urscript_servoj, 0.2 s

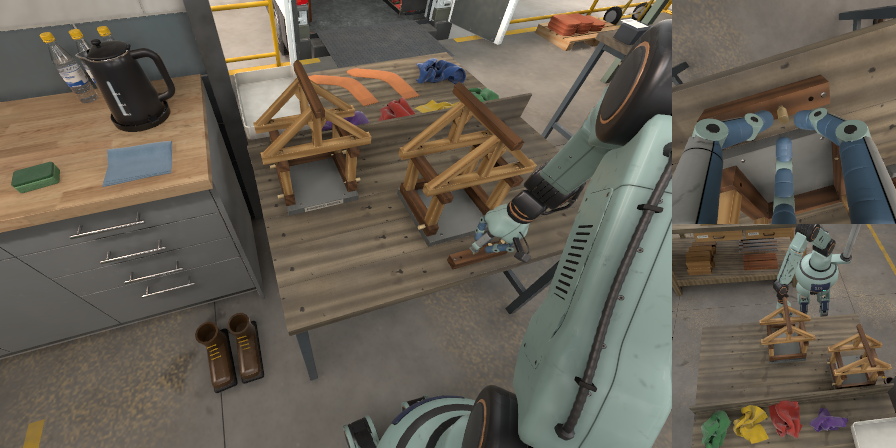R joints 44 36 109 30 32 -115, 354 -305 856, 14 11 -98, 69 70 18, 25, tips 0 -21 146, 18 10 146, -18 10 146. Torso joints 283. Base. Head -17 53. Camera 43 188 1526, 58 -18 -80, -30 -96 0
servoj([0.7697, 0.6272, 1.9083, 0.5273, 0.5530, -2.0079])
rq_move(210)
set_thumb([0.000, -0.021, 0.146])
set_index([0.018, 0.010, 0.146])
set_middle([-0.018, 0.010, 0.146])
set_torso([0.283])
set_base([0.000, 0.000, 0.0000])
set_head([-0.2995, 0.9202])

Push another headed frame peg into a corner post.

servoj([0.7627, 0.6543, 1.9063, 0.5511, 0.5276, -2.0285])
rq_move(209)
set_head([-0.2985, 0.9204])
